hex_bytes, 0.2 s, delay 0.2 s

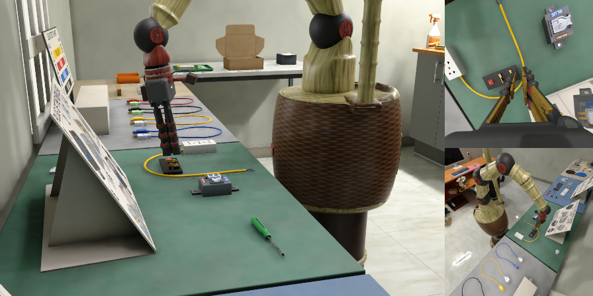R -130 341 1163, 14 99 2, -9 3 -99, 14. Base. Camera 419, 0 29 96, 100 1 0

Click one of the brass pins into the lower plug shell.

7B57AB85380B8066F8E56800800800
